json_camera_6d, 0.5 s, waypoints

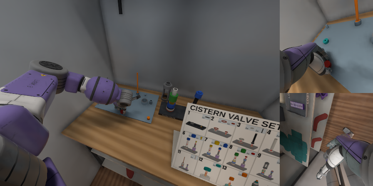R 121 588 323, -75 -30 59, 22 74 64, 96, tips 15 -12 123, 21 106 124, 4 106 125, -13 107 122. L -123 125 655, 1 79 61, 62 48 -63, 31, tips 15 -24 125, 24 -70 125, 6 -70 125, -10 -40 66. Base. Head 35 37. Camera 1340, 0 -79 -61
{"right": {"position": [0.121, 0.588, 0.323], "rotation": [0.629, -0.606, 0.487, 0.215, 0.738, 0.640], "gripper": 0.096, "thumb": [0.015, -0.012, 0.123], "index": [0.021, 0.106, 0.124], "middle": [0.004, 0.106, 0.125], "ring": [-0.013, 0.107, 0.122]}, "left": {"position": [-0.123, 0.125, 0.655], "rotation": [0.786, -0.380, 0.488, 0.618, 0.476, -0.626], "gripper": 0.031, "thumb": [0.015, -0.024, 0.125], "index": [0.024, -0.070, 0.125], "middle": [0.006, -0.070, 0.125], "ring": [-0.010, -0.040, 0.066]}, "base": [0.000, 0.000, 0.000], "head": [0.610, 0.653]}

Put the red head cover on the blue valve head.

{"right": {"position": [0.121, 0.588, 0.323], "rotation": [0.629, -0.606, 0.487, 0.215, 0.738, 0.640], "gripper": 0.096, "thumb": [0.015, -0.012, 0.123], "index": [0.021, 0.106, 0.124], "middle": [0.004, 0.106, 0.125], "ring": [-0.013, 0.107, 0.122]}, "left": {"position": [-0.123, 0.125, 0.655], "rotation": [0.786, -0.380, 0.488, 0.618, 0.476, -0.626], "gripper": 0.008, "thumb": [0.015, -0.027, 0.124], "index": [0.024, -0.061, 0.125], "middle": [0.006, -0.066, 0.125], "ring": [-0.010, -0.040, 0.066]}, "base": [0.000, 0.000, 0.000], "head": [0.609, 0.653]}
